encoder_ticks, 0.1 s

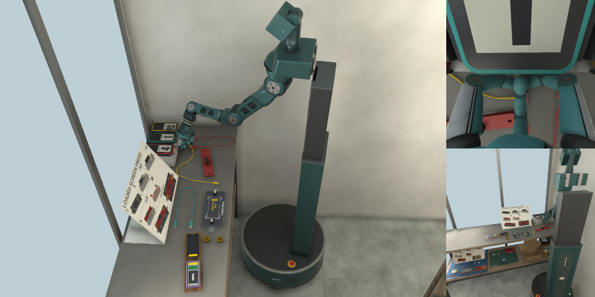R joints 13 33 56 44 -82 91, 589 -30 15, 9 5 -99, -34 -94 -8, 16, tips 0 -13 136, 14 8 135, 17 -10 121. Torso joints 772. Base. Camera -140 1567 1646, 22 -69 -69, -96 -26 -5
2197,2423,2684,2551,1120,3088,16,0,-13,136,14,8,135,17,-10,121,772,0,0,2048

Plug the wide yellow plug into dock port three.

2194,2436,2660,2555,1131,3081,1,1,2,123,-10,2,118,17,-10,121,772,0,0,2048
